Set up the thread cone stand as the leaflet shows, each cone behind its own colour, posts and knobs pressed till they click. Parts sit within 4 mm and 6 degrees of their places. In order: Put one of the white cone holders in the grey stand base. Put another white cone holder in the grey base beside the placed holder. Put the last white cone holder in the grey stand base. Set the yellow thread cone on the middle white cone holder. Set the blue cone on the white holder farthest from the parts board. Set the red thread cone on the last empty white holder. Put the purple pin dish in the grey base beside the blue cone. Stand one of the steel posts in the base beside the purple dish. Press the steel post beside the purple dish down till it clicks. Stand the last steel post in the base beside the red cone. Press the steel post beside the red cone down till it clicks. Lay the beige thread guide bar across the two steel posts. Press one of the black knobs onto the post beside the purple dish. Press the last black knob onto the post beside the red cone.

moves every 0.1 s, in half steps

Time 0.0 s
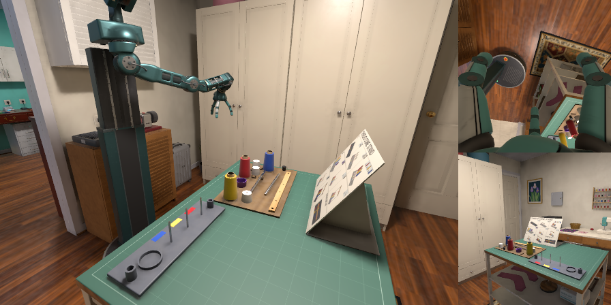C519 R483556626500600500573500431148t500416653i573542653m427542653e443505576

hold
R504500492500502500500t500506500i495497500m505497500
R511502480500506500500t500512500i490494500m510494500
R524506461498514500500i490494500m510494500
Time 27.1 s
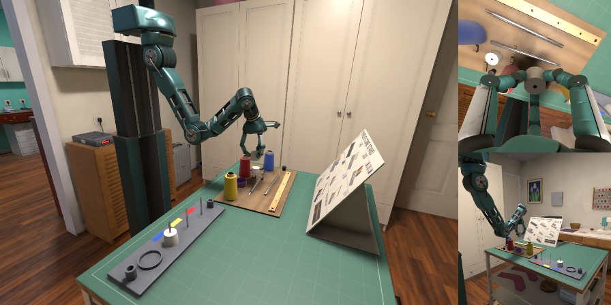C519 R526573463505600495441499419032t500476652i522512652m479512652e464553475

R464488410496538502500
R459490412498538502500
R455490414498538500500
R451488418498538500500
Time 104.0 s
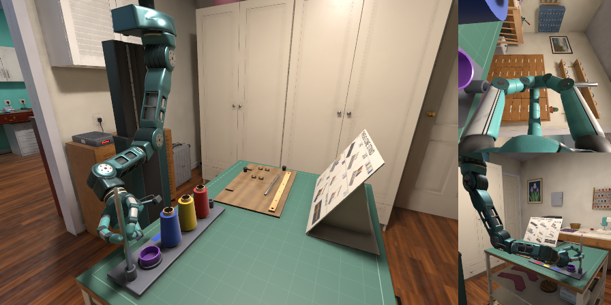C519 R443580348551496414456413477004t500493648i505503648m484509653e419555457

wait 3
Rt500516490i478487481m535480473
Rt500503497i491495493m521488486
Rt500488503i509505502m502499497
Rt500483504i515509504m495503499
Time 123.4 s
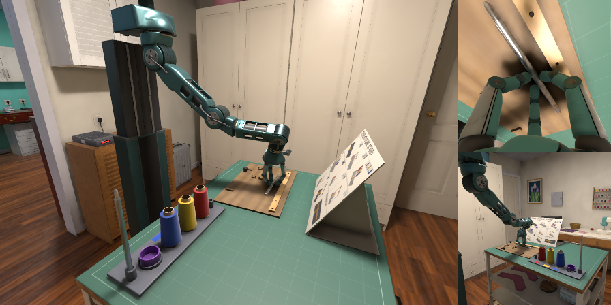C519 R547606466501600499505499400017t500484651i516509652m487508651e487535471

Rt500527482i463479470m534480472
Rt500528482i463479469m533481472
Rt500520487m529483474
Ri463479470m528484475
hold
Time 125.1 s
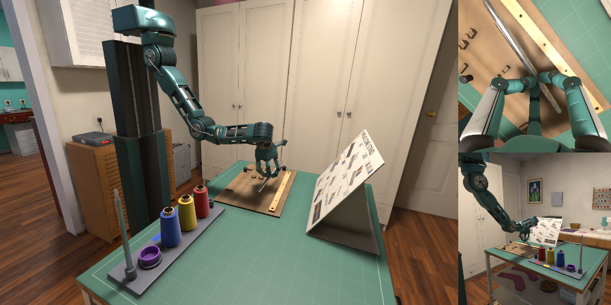C519 R541593459523595521489524404004t500494647i515508651m493504649e472546466

R469474471521520477500
R467480467519522477500
R467484465517524477500
R465486465515524477500
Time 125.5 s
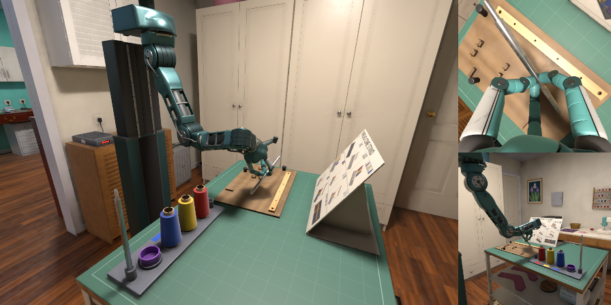C519 R535589452542586528479539410004t500494647i515508651m493504649e459552465

R463486465515526475500
R461484464513526476500
R461480466511526476500
R461476468511526476500
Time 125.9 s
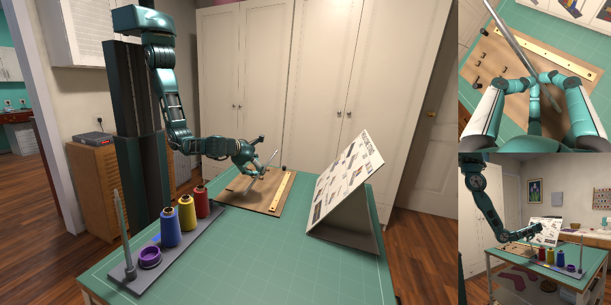C519 R527585445562574525471551419004t500494647i515508651m493504649e447557468

R459476468511528476500
R457472470509528476500
R455470472509528474500
R453468474509526474500
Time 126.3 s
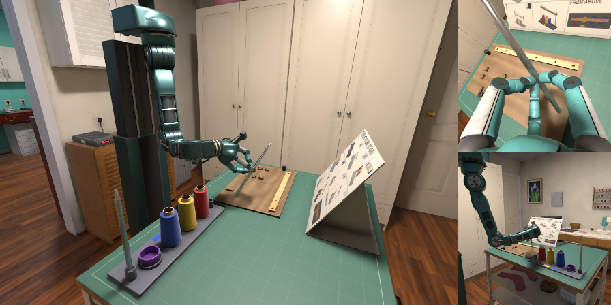C519 R518578439578560515466563430004t500494647i515508651m493504649e437561474

R453468474507526474500
R455470476507526474500
R455474480507526472500
R455480482505524472500
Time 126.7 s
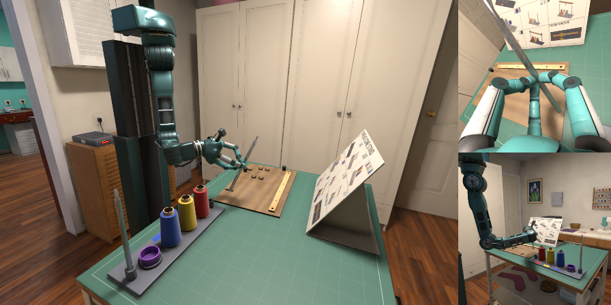C519 R509572433590543502467573440004t500494647i515508651m493504649e430563483

R455484482503524472500
R455486480503526472500
R455488480503526472500
R453488480501528474500
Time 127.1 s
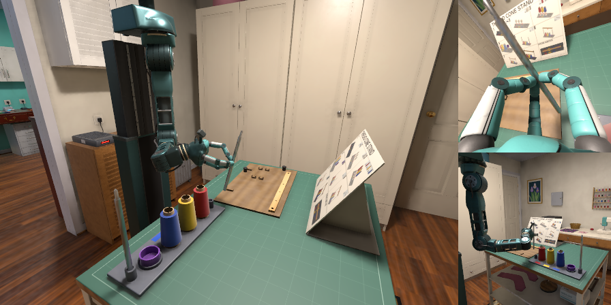C519 R499568429596524485472580447004t500494647i515508651m493504649e427564492

R451488480501528476500
R451488482501530476500
R451490482499530476500
R451496484499528480500
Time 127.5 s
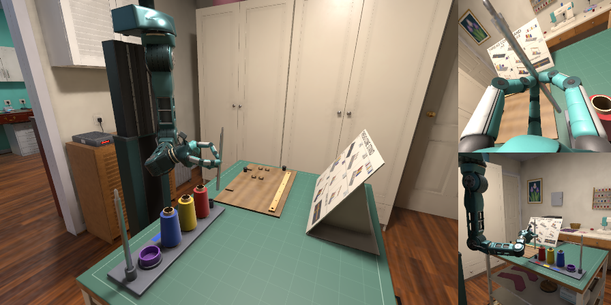C519 R488565424593508465475584452004t500494647i515508651m493504649e426564500

R455502486501524484500
R466512489500520488500
R478520493500514492500
R490522498500506496500
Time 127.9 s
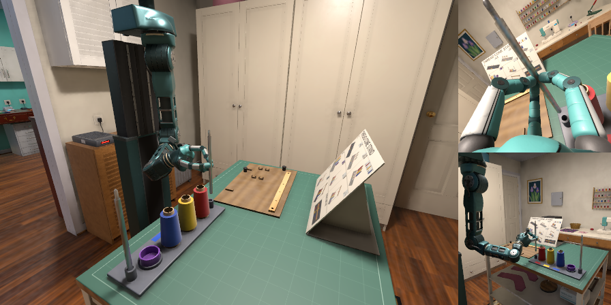C519 R482568422589501453476587456004t500494647i515508651m493504649e427563504

R496516500500502498500
R500508498
R500504500
R500502500
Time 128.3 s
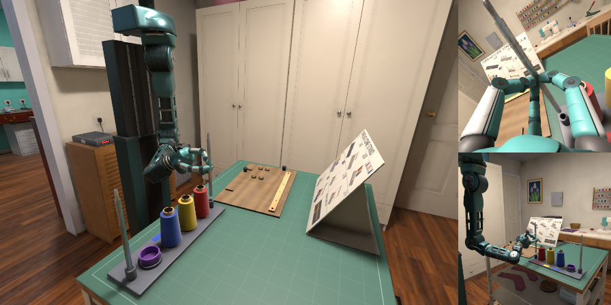C519 R481570422588500453477587456004t500494647i515508651m493504649e427563504

hold
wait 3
R500510500500500502500
R498520500
R498524500500500502500
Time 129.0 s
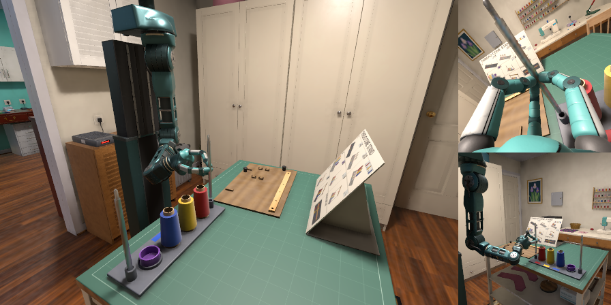C519 R481572422588501453476587456004t500494647i515508651m493504649e427563503

R500520498
R500518498
R500516500
hold
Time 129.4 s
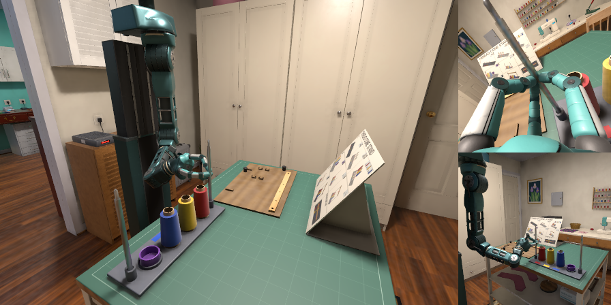C519 R481576422588501453476586456004t500494647i515508651m493504649e427563501

hold
R500500500
hold
R500502500
R500512500
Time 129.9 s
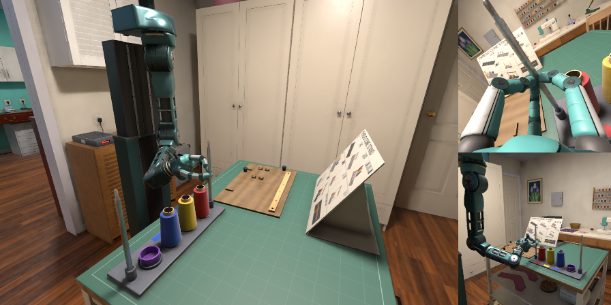C519 R481577422588501453475586456004t500494647i515508651m493504649e427563501

R500524500
R500524500
R500518500
R500510500
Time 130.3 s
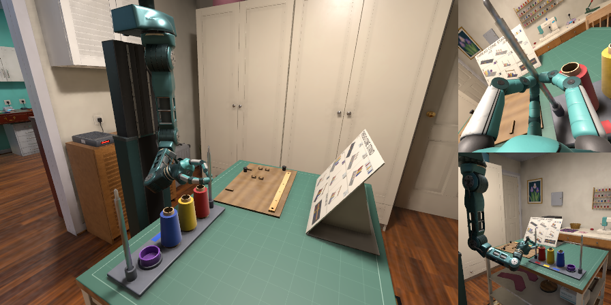C519 R481581422588501453476586456004t500494647i515508651m493504649e427564499

hold
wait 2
Rt500518488
Rt500510493i472484480m519489484
Rt500495501i490494494m501499497
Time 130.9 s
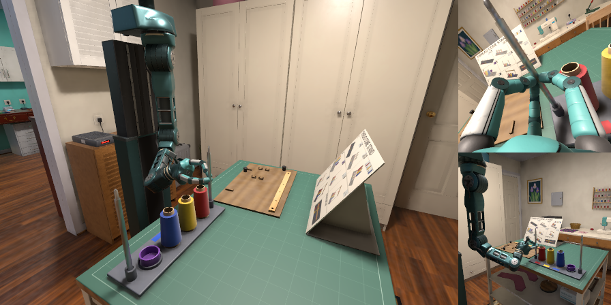C519 R481581422588501453476586456004t500494647i515508651m493504649e427564499

Rt500483505i504502501m488507503
Rt500483506i506503502m485509504
Rt500485505i507504502m484509505
Rt500494502i505503501m491505503
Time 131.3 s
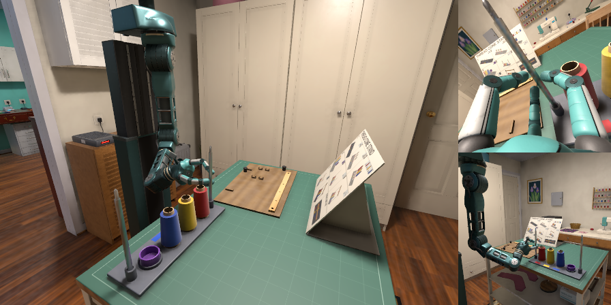C519 R481581422588501453476586456028t500478652i519511652m481511652e427564499

Rt500498500i502501500m498501501
R498500502
R492500506i499500500
R482498509
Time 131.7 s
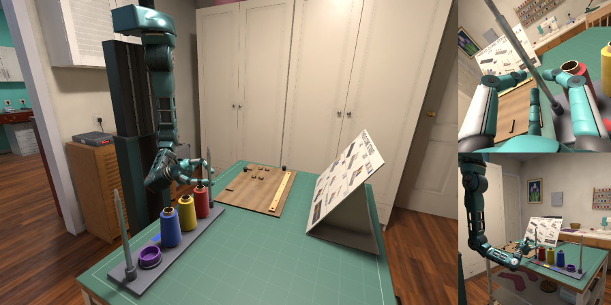C519 R480581422588501453475586456032t500476652i521512653m479512653e427564499

R471490515502496502500
R463484519504490506500
R463476523508486512500
R467470523509482518500m501499499
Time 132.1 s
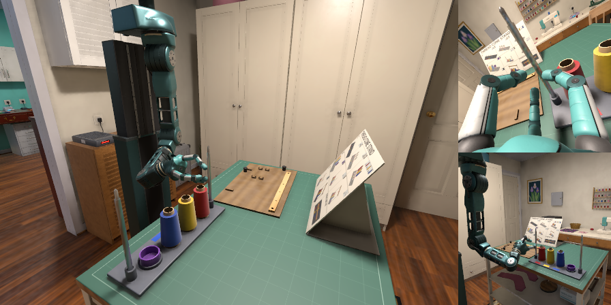C519 R474578426591506459474586457032t500476652i521512653m479512653e429563502

R469470523513482525500t500501500m501499500
R469474521517486529500
R467476523519490529500
R467480523521492529500
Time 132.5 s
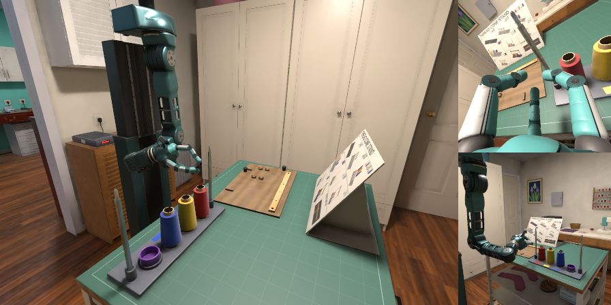C519 R467573431591528470462585463031t500477652i521512653m480512653e431563503

R467484523523496529500
R467486523523500529500
R471488519523500529500
R479490513523496529500
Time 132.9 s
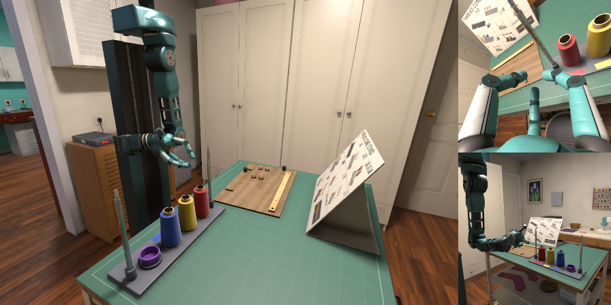C519 R460571436583551478444580477030t500477652i521512653m480512653e432563503

R490490504521492531500
R496490496519490531500
R502488490519490531500
R506484488519492533500
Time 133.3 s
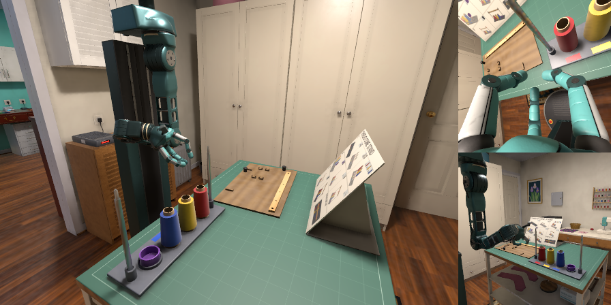C519 R458569437570571492429568484030t500477652i521512653m480512653e428564496

R511476486517496535500
R515468485515500535500
R523458483513506533500
R531448481511510530500
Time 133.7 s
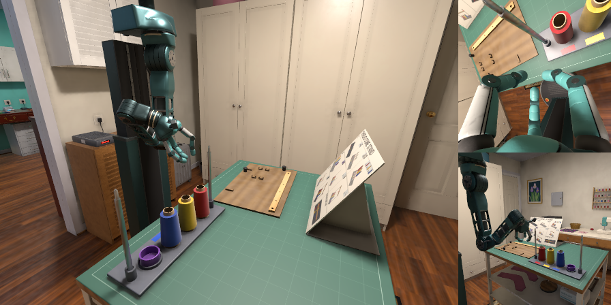C519 R461563434550587501414549490030t500477652i521512653m480512653e425563482

R541438482509518526500
R549434484507524522500
R553440482503528516500
R551450476502532512500
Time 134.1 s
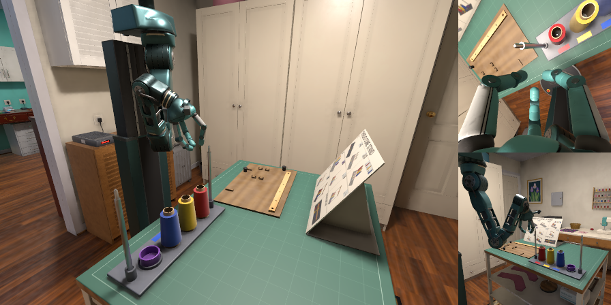C519 R470551429534594499406534506030t500477652i521512653m480512653e430559465

R547462470500534508500
R541470466498536506500
R535480467498532504500
R529486473498526504500
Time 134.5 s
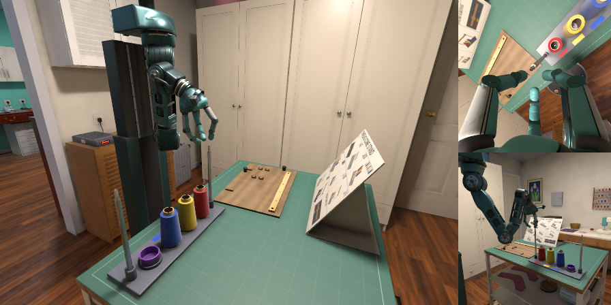C519 R478545423528596492408529527030t500477652i521512653m480512653e439555457

R519494483500518502500
R510498492500510502500
R504502496
R500502498500502500500
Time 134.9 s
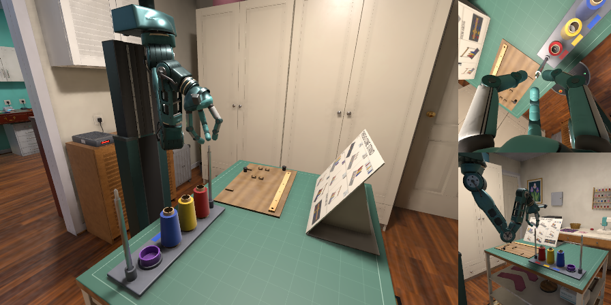C519 R481543420525596489411527537030t500477652i521512653m480512653e442554456

R500500500
R500500500
hold
hold
hold
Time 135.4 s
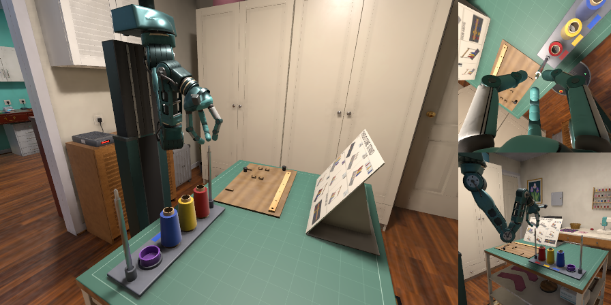C519 R481544420525596489412528538030t500477652i521512653m480512653e442554456

R502514504
R504528506
R504540504
R502544502
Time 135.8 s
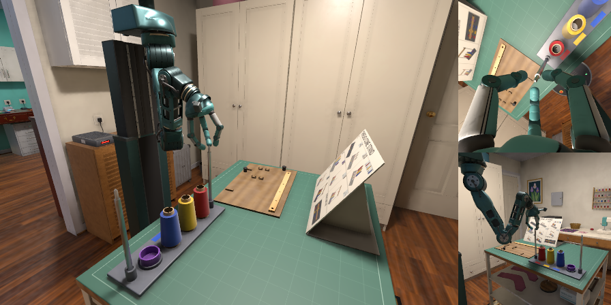C519 R482550420525596490412527538030t500477652i521512653m480512653e440557461

R500544500
R500540500
R498532500
R500524500
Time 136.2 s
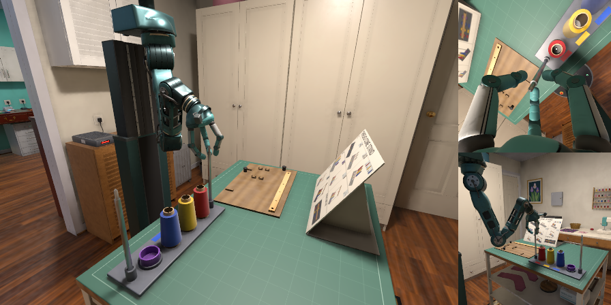C519 R482558421525596489412527538030t500477652i521512653m480512653e437560469

R500514500
hold
hold
Rt500502500i497499500m503498500
Rt500504500i496497500m505497500
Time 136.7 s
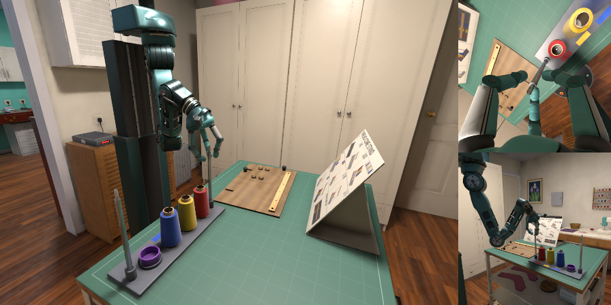C519 R482559420525596489412528538030t500477652i520512653m480511653e436560471

Rt500504500
Rt500504500i495497500m505497499
Rt500504500i495497500m505497499
Rt500504500m505497500
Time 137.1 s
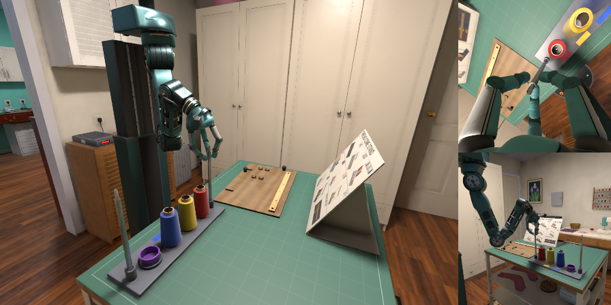C519 R482559421525596489412528538018t500482652i515509653m486508652e436560471

Rt500504500i495497500
Rt500504500i495497500m504498500
Rt500504500i495497500m505497500
Rt500505498i493496496m507496496
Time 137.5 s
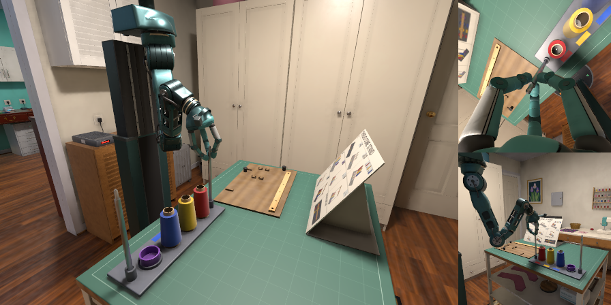C519 R482559420525596489412528538010t500486653i511507654m489506653e436560471

Rt500516490i478487484m522487484
Rt500527482i467481470m533481470
Rt500527481i466480469m534480469
Rt500521487i472484478m527484478
Rt500520488i474485480m526485480
hold
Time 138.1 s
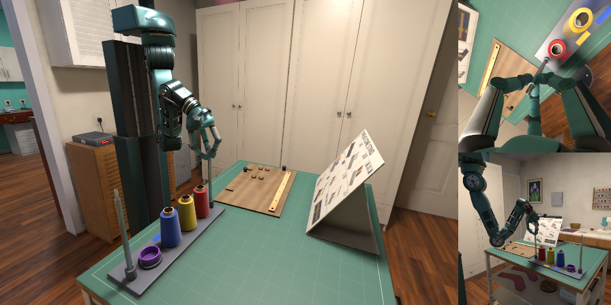C519 R482559421525596489412527538006t500488651i510506652m491505652e436560471

Rm526485479
R500500498
R498504496
R496510496
R498516498
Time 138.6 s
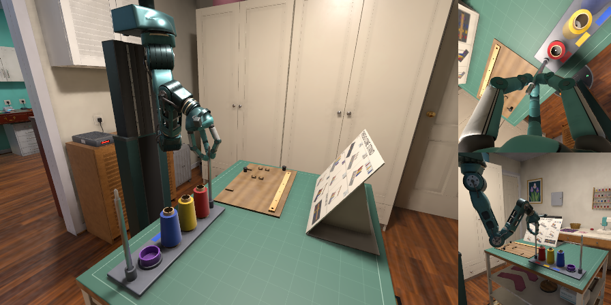C519 R482559420526596489412528538006t500488651i510506652m491505652e436560471

R498520500t500523485i470483475m529483476
R500526500t500526483i468481471m532482472
R502530498t500528480i465480467m535480467
R502532498
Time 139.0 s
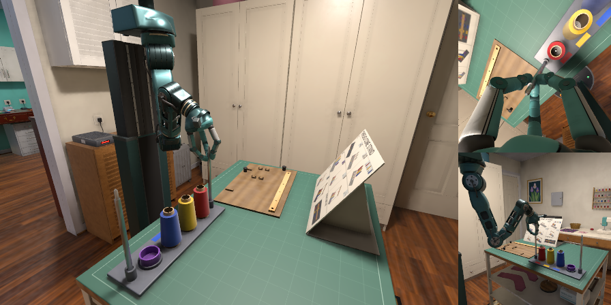C519 R481560420527596488412529537005t500487651i509505651m492505650e435561472

R502534498m534480468
Ri466480469m534481469
hold
hold
R504520496
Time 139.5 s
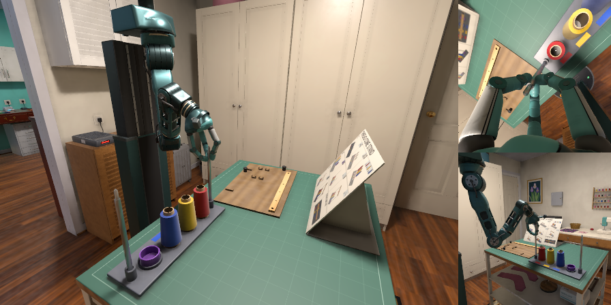C519 R481561420527596488412529537004t500486651i508505650m493504649e435561473

R504512496
R504504496
R502496496
hold
